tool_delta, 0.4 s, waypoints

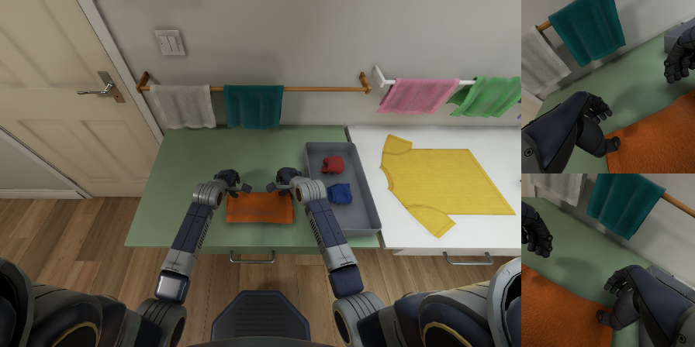R 75 702 428, -21 97 10, -4 -12 99, 41, tips 15 19 124, 21 74 125, 4 75 125, -12 73 122, -28 75 109. L -93 703 422, 20 97 12, 4 11 -99, 42, tips 15 -18 124, 21 -75 125, 4 -75 125, -12 -73 122, -27 -75 109. Base. Head 0 55. Camera 1559, 0 82 57, 100 0 0

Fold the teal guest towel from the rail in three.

R506504472490501498490t500505500i500497500m500498500r500500500l500501500 L506495471511500502490t500494499i500504500m500502500r500499500l500500500 B500500500
